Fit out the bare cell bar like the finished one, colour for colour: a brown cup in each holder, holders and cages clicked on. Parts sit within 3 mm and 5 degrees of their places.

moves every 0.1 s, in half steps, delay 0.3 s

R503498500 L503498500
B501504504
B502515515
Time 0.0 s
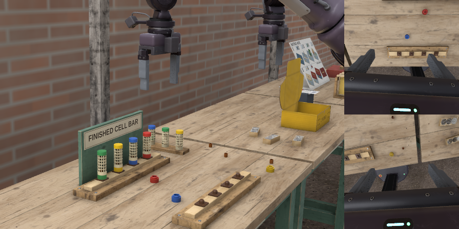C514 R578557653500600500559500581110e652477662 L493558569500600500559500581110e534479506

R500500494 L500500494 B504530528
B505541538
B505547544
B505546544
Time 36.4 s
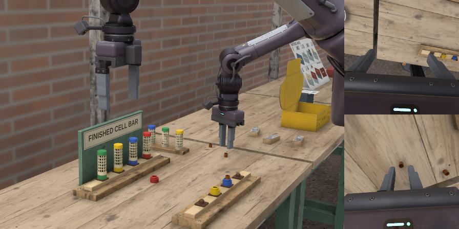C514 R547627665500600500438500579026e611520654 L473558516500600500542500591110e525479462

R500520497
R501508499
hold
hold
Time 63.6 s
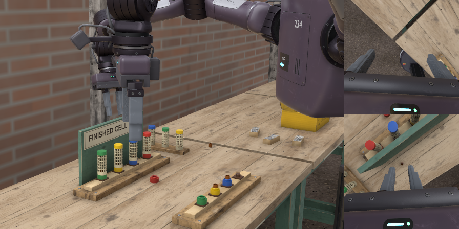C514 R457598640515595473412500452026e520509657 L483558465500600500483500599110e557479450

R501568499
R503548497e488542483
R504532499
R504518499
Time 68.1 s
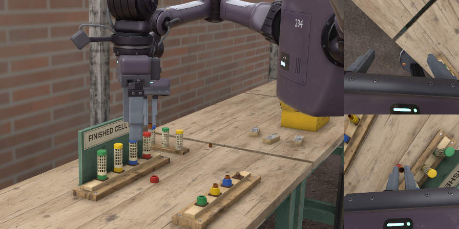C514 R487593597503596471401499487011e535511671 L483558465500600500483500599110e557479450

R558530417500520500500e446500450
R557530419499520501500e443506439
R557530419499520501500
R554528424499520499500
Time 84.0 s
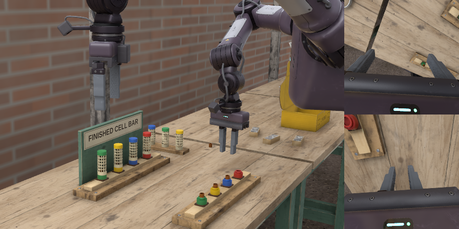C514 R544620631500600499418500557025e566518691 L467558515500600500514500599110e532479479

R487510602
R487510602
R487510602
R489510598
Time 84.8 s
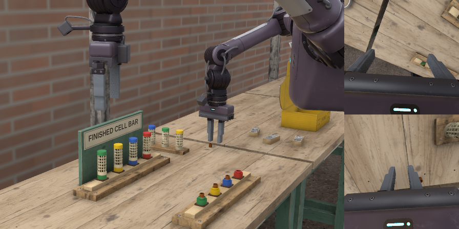C514 R538626677500600499418500557025e600522699 L467558515500600500514500599110e532479479

R498502534
R497500517
R500498506
hold
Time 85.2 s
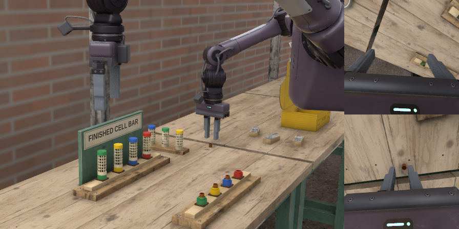C514 R537627690500600499418500557025e602523699 L467558515500600500514500599110e532479479

hold
hold
hold
R501498496
R500498494
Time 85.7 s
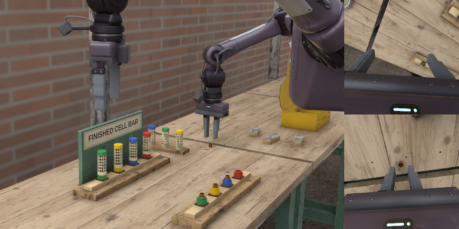C514 R537627693500600500418500557025e602523699 L467558515500600500514500599110e532479479

R500498494
hold
hold
R503516497
R503532494
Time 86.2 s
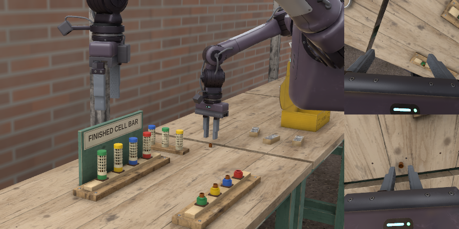C514 R536627692500600500418500557025e602523699 L467558515500600500514500599110e532479479

R501530496
R501520499
R503510497
hold
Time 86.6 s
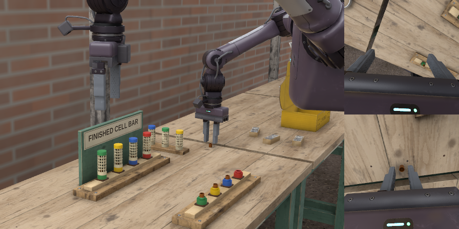C514 R536632692500600500418500557025e600523699 L467558515500600500514500599110e532479479

hold
R501496499500500500484
hold
R501498499
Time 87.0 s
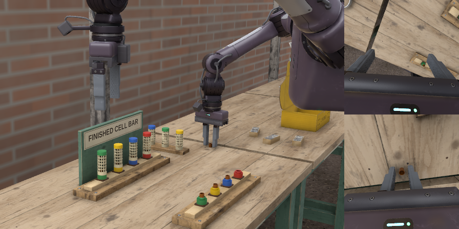C514 R536634692500600500418500557025e598523699 L467558515500600500514500599110e532479479

hold
hold
hold
R501494499
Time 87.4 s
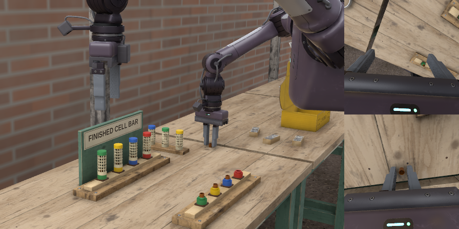C514 R536634692500600500418500557014e598523699 L467558515500600500514500599110e532479479

R501478499
R503462494
R507452470
R509450442
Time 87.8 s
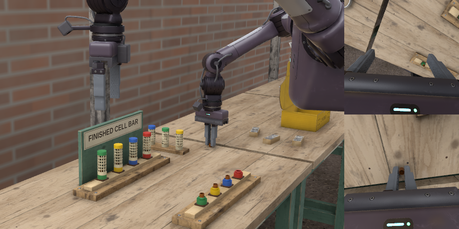C514 R536633692500600500418500557011e598523699 L467558515500600500514500599110e532479479

R512462416
R514476399
R515484395
R515488395
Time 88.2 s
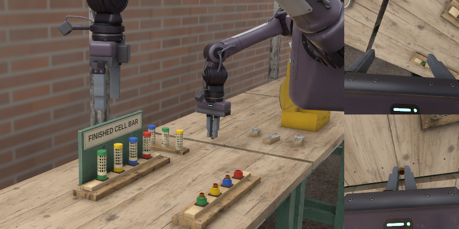C514 R537624683499600500418500557011e603523699 L467558515500600500514500599110e532479479

R515488395
R515486395e428492494
R515486395
R514486397
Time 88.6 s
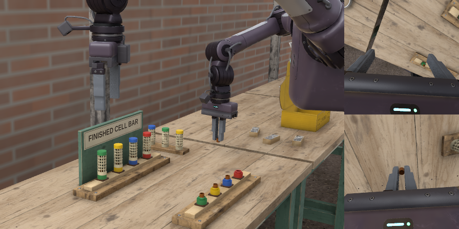C514 R540620660500600500418500557011e598523699 L467558515500600500514500599110e532479479

R517486397
R515486395
R515486395e383496442
R517486397e382492430
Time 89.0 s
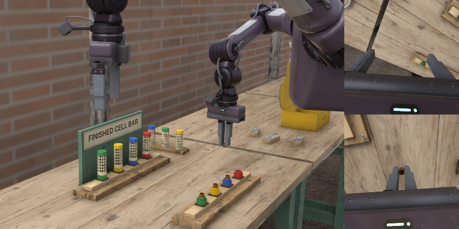C514 R543617637500600500418500557011e581521697 L467558515500600500514500599110e532479479

R516486401e387484415
R514488408e401480407
R512490422e424474415
R510492438e445478424
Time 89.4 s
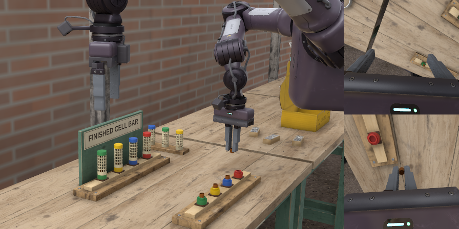C514 R547615614500600500418500557011e555520685 L467558515500600500514500599110e532479479

R509494456
R508496474
R504496490
R501498499
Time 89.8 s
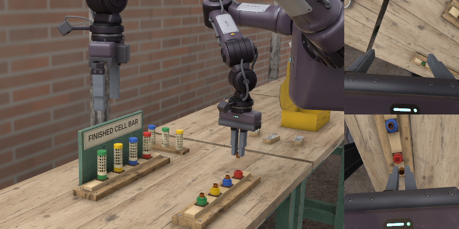C514 R548613599500600500418500557011e537515666 L467558515500600500514500599110e532479479

hold
hold
hold
hold
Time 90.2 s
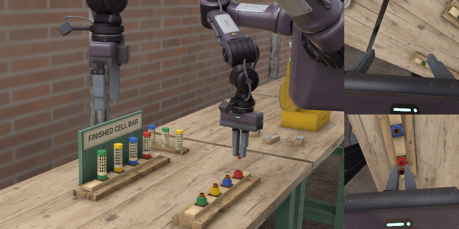C514 R549612596500600500418500557011e535515662 L467558515500600500514500599110e532479479

R503500503
R503500506
hold
R501500501
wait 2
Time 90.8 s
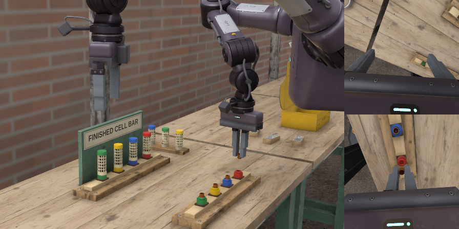C514 R549612596500600500418500557011e535515662 L467558515500600500514500599110e532479479

R503516500
R501530499
R501534499
R501532499
R503524500
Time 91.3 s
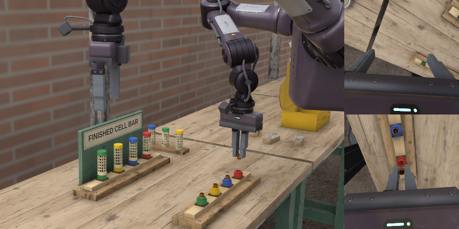C514 R549614596500600500418500557011e535517662 L467558515500600500514500599110e532479479

R501514501
R501510501
R501508501
R503504500
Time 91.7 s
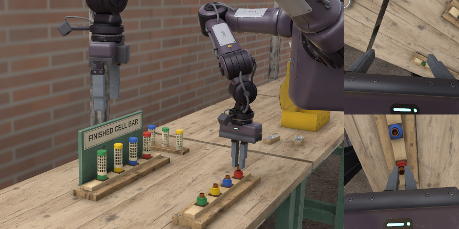C514 R549621596500600500418500557011e534521661 L467558515500600500514500599110e532479479

hold
hold
R503498500500500500515
hold
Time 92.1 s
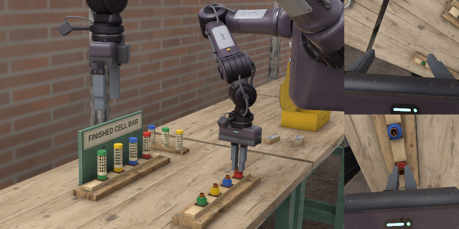C514 R549623596500600500418500557011e534523661 L467558515500600500514500599110e532479479

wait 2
R501500501
hold
R503498503
R504488501
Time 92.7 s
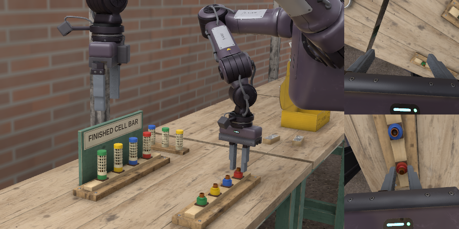C514 R549623596500600500418500557026e534523661 L467558515500600500514500599110e532479479

R500474506500500500516
R486464528500508500500e522466535
R473460557500514500500e545458563
R463472581500516500500
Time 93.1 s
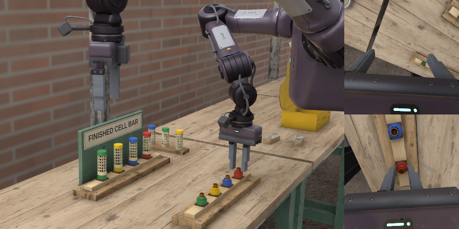C514 R549622596500600500418500557026e534522661 L467558515500600500514500599110e532479479

R456488594500518500500
R453496600500518500500
R452496598500516500500
R453496597501516501500
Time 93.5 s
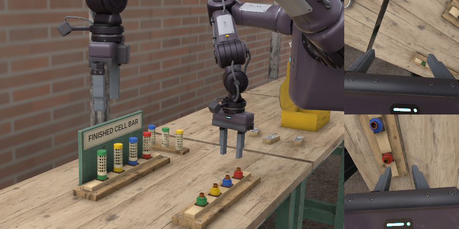C514 R543614607500600500423500564042e544515674 L467558514500600500514500599110e532479479

R452496595501518501500e561494534
R452496595500518500500
R452494595500518500500
R452496598503518500500
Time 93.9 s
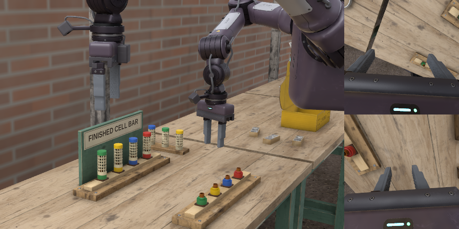C514 R532614629500600499432500573042e562514689 L467558515500600500514500599110e532479479

R453496597503516500500
R456496591501516501500e509496503
R459496583501518501500
R466496570500518500500
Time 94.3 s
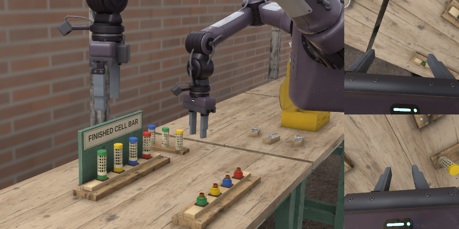C514 R521613651500600500443501582042e573514694 L467558515500600500514500599110e532479479

R473496557500518500500
R479496538501518501500
R489498523501516501500
R496498510
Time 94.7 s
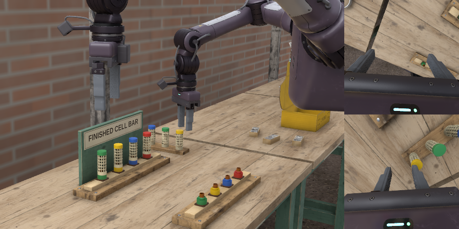C514 R512612669501600499454501589042e575514695 L467558515500600500514500599110e532479479

hold
hold
hold
hold
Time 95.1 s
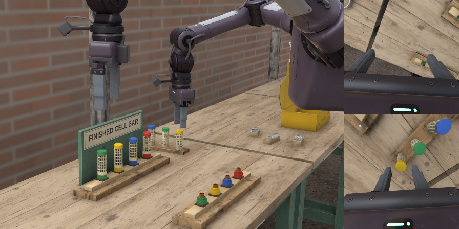C514 R508612676500600500464500593042e574514695 L467558515500600500514500599110e532479479

hold
R501498496
hold
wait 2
R503516497
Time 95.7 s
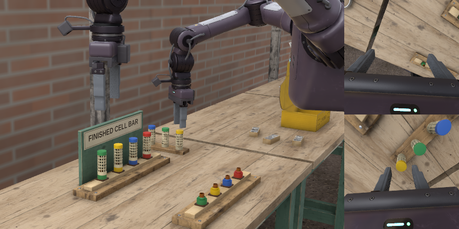C514 R508612676500600500464500593042e574514695 L467558515500600500514500599110e532479479

R503534497
R504540499
R501536499
R501528499
R501520499
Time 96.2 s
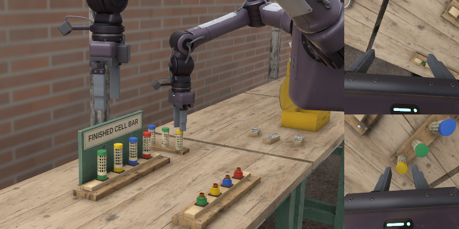C514 R508616675500600500464500593042e573516694 L467558515500600500514500599110e532479479

R501508499
hold
hold
R501498499500502500460
